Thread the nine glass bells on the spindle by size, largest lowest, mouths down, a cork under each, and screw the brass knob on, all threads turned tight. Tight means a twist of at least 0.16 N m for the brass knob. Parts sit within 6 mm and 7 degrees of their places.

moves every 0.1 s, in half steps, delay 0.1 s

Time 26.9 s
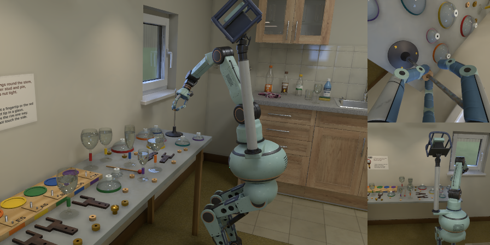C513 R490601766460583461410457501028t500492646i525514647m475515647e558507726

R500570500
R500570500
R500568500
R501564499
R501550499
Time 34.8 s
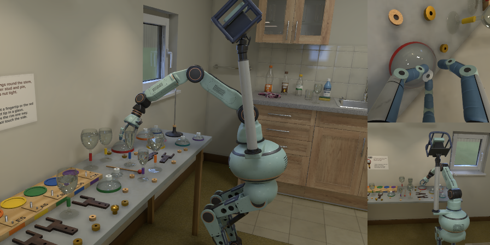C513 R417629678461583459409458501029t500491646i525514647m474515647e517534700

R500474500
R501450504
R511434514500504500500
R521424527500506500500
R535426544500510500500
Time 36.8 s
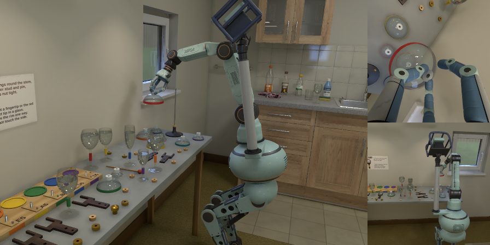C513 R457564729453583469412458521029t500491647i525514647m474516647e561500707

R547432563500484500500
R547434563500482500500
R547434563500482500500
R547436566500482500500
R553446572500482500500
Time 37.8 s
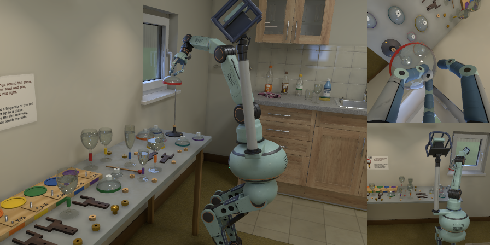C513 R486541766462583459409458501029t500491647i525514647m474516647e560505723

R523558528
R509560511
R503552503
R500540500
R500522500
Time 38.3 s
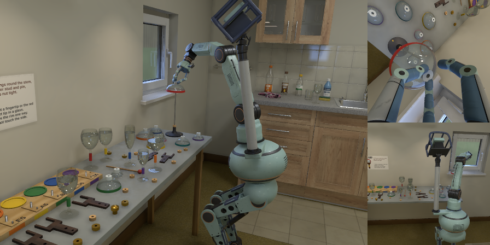C513 R490555772462583458409458501029t500491647i525514647m474516647e561505725

hold
hold
hold
hold
R500502486499500499500
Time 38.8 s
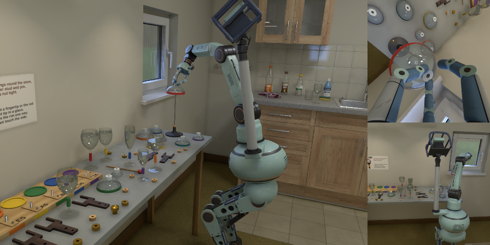C513 R490557772462583459409459501029t500491647i525514647m474516647e561505725

R501506473497498497500
R503506469497496497500
R503506475
R501504487499498499500
hold
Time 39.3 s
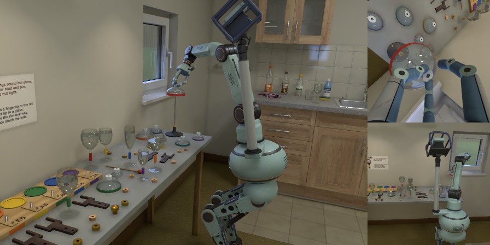C513 R490559766464583456408460500029t500491647i525514647m474516647e562504722

hold
hold
hold
R499502499
R499504499
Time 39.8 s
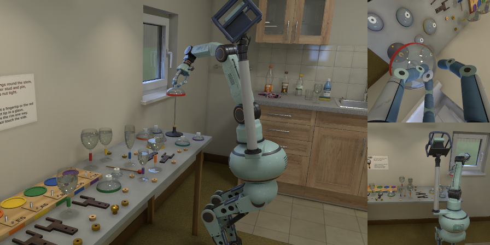C513 R490559766465583456408461499029t500491647i525514647m474516647e562504722

R501506499
R503508500
R500508500
R500510500
R500512500
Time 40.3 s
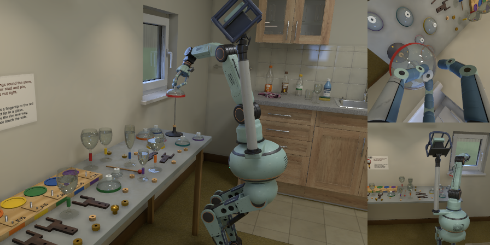C513 R490561765465583456408461499029t500491647i525514647m474516647e562504722

R500510500
R500510500
hold
hold
hold
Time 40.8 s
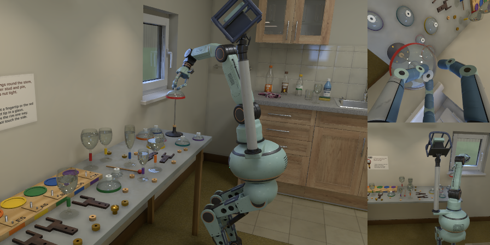C513 R490563765465583456408460499029t500491647i525514647m475516647e561504722

R500498500
hold
hold
hold
hold
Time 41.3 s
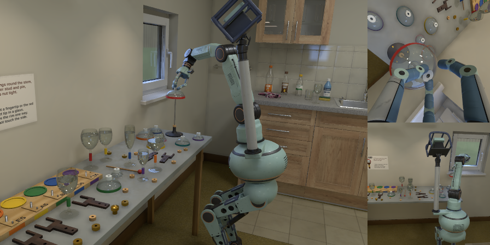C513 R490563765465583456408461499029t500491647i525514647m474516647e561504722

R501498499
R503496500
R503494500
hold
R500500500
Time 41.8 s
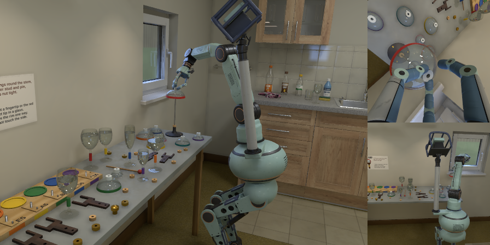C513 R491563765465583456408461499029t500491646i525514647m474516647e562504722

R500500500
hold
hold
hold
hold
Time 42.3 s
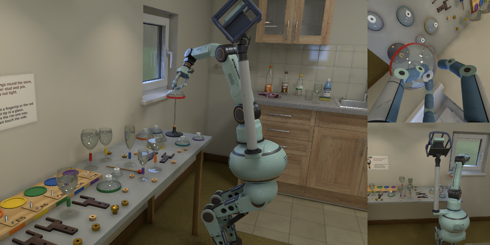C513 R490563765465583456408461499029t500491647i525514647m474516647e562504722

hold
R501498499
R503494500
hold
hold
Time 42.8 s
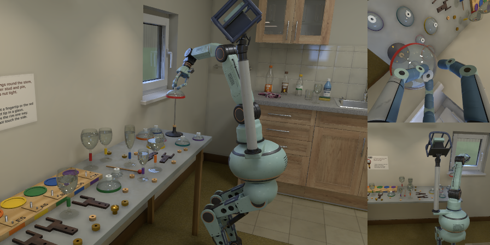C513 R491562765465583456408461499029t500491646i525514647m474516647e562504722

R500500500
R500504500
R501508499
hold
hold
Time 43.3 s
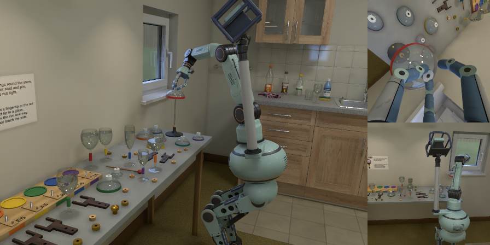C513 R491563765465583456408460499029t500492646i525514647m475517647e562504722

R500498500
hold
hold
hold
hold
hold
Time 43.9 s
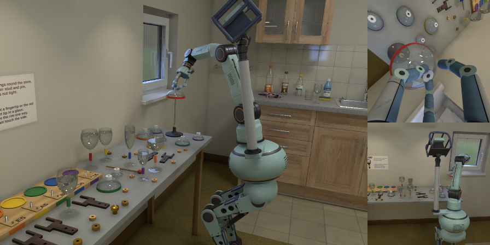C513 R491563765465583456408461499029t500491646i525514647m474516647e562504722

hold
R501496501
R501494501
hold
R500500500
R500506500
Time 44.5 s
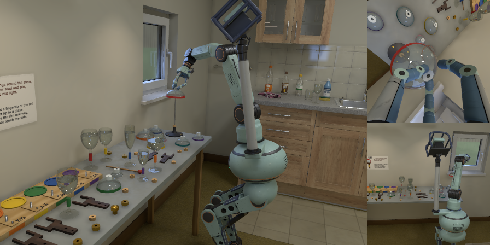C513 R491563766465583456408461499029t500491646i525514647m474516647e562504722

hold
R501502499
R500498500
hold
hold
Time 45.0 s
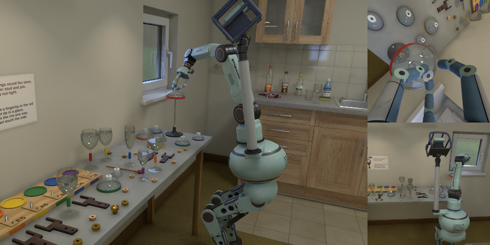C513 R490563766465583456408461499029t500491646i525514647m474516647e562504722

hold
hold
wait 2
R501496499
R500494500
R500496500
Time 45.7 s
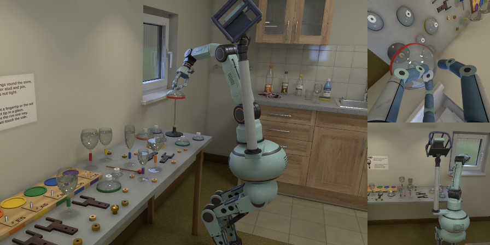C513 R491563765465583456408461499029t500491646i525514647m474516647e562504722

R500500500
R500504500
R500504500
hold
R500498500
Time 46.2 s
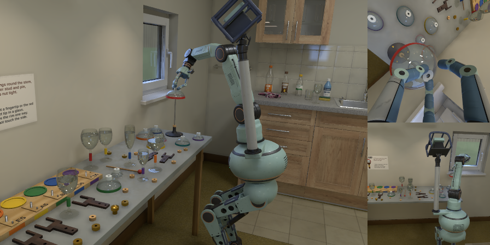C513 R490563765465583456408461499029t500491646i525514647m474516647e561504722

hold
hold
hold
hold
hold
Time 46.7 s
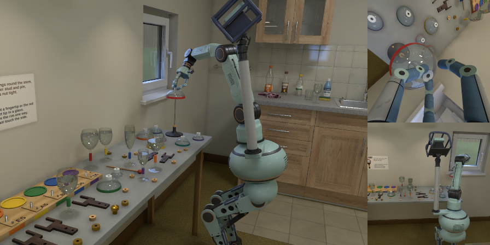C513 R490563765465583456408461499029t500491647i525514647m474516647e561504722

R500488500
R501476501
R501472504
R500476508
R497486517
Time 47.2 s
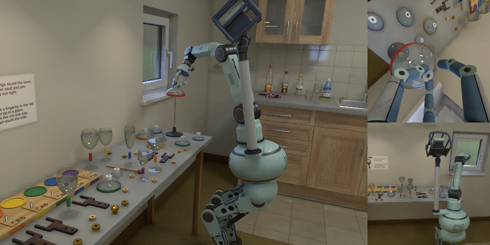C513 R491559766465583456408461499029t500491647i525514647m474516647e562504722

R496492524
R497496525
R499496521
R499498513
hold
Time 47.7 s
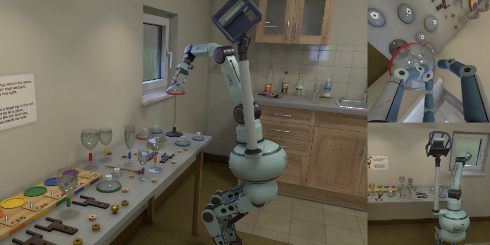C513 R490557772465583456408461499029t500491647i525514647m474516647e560507727

R500498500
hold
R501500499
R501504487
R503506475
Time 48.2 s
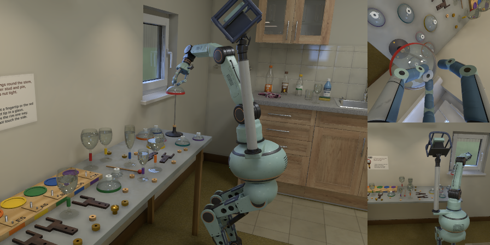C513 R490557771465583456408461499029t500491647i525514647m474516647e560507727

R504506470500500497500
R504506473
R501502484
R500500494
hold
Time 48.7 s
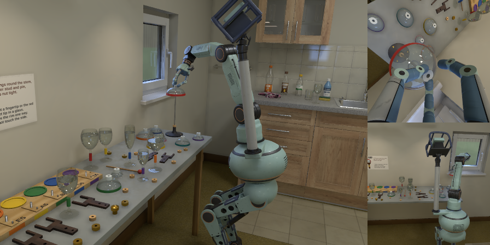C513 R490559765466583456408462500029t500491647i525514647m474516647e561504722

hold
hold
R501502501
R500504500
R500506500
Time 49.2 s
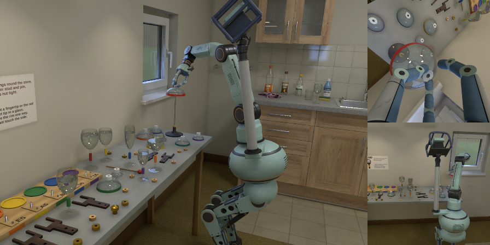C513 R490559766466583456408462499029t500491647i525514647m474516647e561504722

R500508500
R500508500
R500510500
R500510500
R500510500
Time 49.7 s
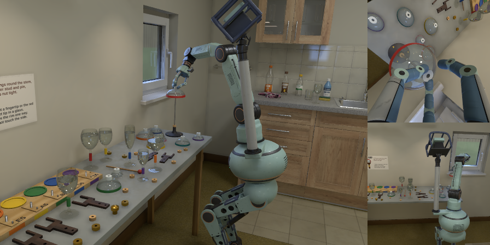C513 R490562765466583456408462499029t500491647i525514647m474516647e561504722

R501510501
R501508501
hold
hold
R500522500
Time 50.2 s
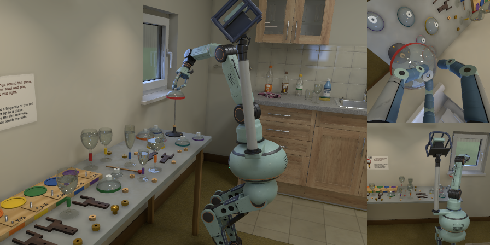C513 R490564766466583456408462499029t500491647i525514647m474516647e561504722

R500546500
R501564499
R501570499
R500574500
R500574500
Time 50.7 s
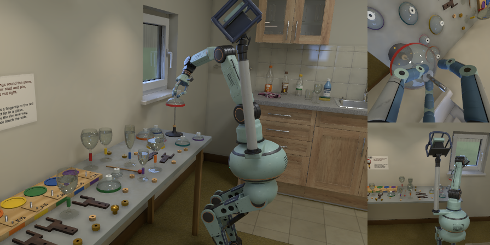C513 R490578765466583456408462499029t500491646i525514647m474516647e560505724

R501574499
R501572499
R501572499500500500500
R501574501
R501574501
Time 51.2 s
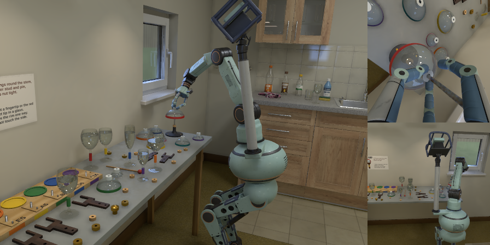C513 R490599765466583455408461499029t500491646i525514647m474516647e556509728

R501572499
R501572499
R501568499
R501550499
R501534499
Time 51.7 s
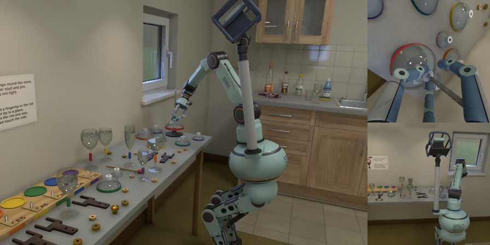C513 R490618765466583455408461499029t500491646i525514647m474517647e551515734

R503522500
R500514500
R500506500
hold
hold
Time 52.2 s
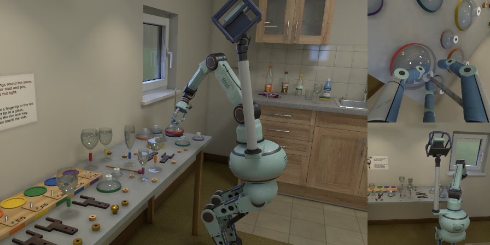C513 R490623766466583455408461499029t500492646i525514647m474517647e550517737

Rt500501500m493504500
hold
Rm493504500
R500500500t500501500m493504500
hold
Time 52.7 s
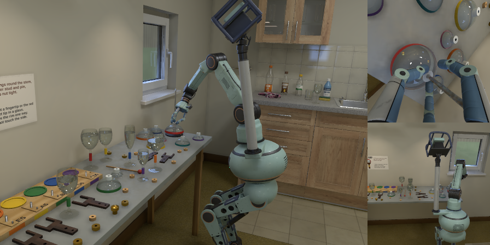C513 R490623765466583456408461499034t500492647i525514647m468520647e550517736

Rm498502500
Rt500499500
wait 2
R523486508
R547468515m500499500
R561456504504502496500m499499500
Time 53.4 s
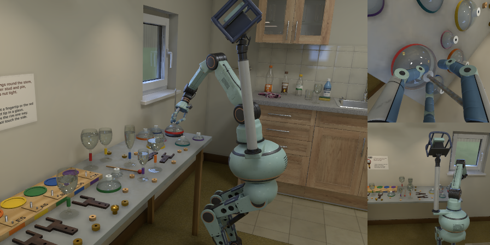C513 R492622766466583456408461499037t500491647i525514647m465523647e551517736

R562452483510504490500t500501500
R545460443516506484500
R522474407521508479500m499500500
R510484388523508477500
R504490388520506480500m499500500
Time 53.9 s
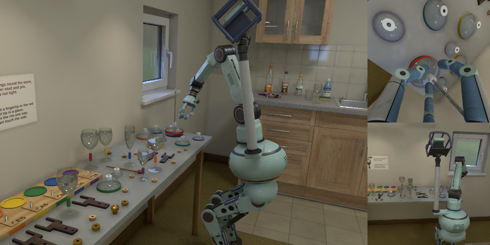C513 R505612756473590467404471500036t500492647i525514647m464522647e561503719

R500496390515504482500
R497500390514504483500
R491506390513502487500
R488510393510500490500
R487512391507498490500
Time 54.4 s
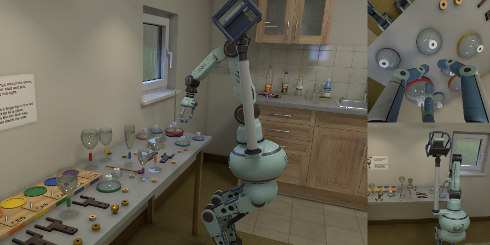C513 R505611727486598484401486501037t500492647i525514647m463522647e571496701

R487514391506500491500
R487514391507502493500
R487514394506502494500
R487516391504504493500
R487518394504508493500
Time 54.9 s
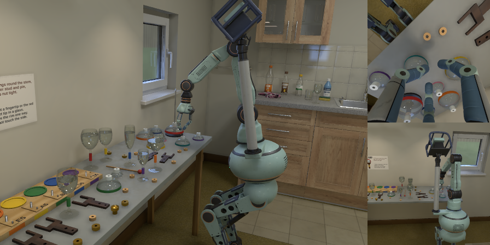C513 R501615698493599492400493500037t500492647i525514647m463522647e571496698

R486520393504512493500
R486518393504514496500
R488520393504516496500
R487520394501520496500
R487522394500522497500
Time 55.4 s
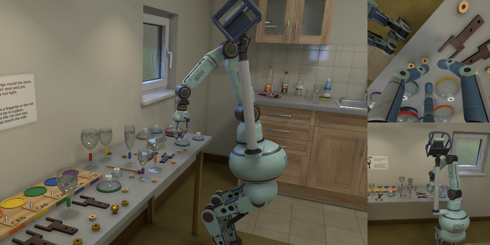C513 R498620669498600498401498510037t500492647i525514647m463522647e560499693

R486522395500524497500
R487524394501528499500
R487522400501530499500
R490518417500526500500
R493516436499522499500
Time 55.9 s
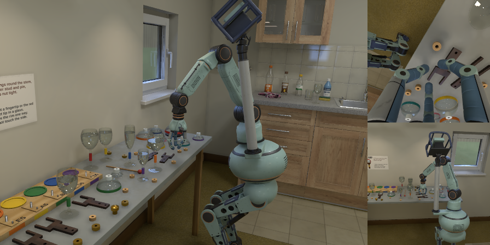C513 R494625640500600500406500533037t500492647i525514647m463522647e547506679

R497510466
R497502489499504501500
hold
hold
R493526499
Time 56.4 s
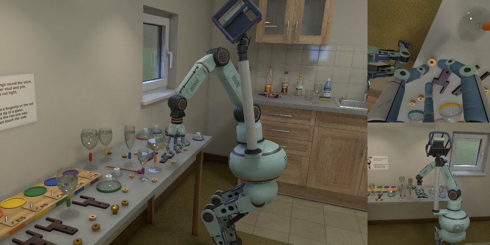C513 R493627632500600500410500543037t500492647i525514647m463522647e544509674

R486550494
R486556494
R490548496500500500500
R494538500
R499528501
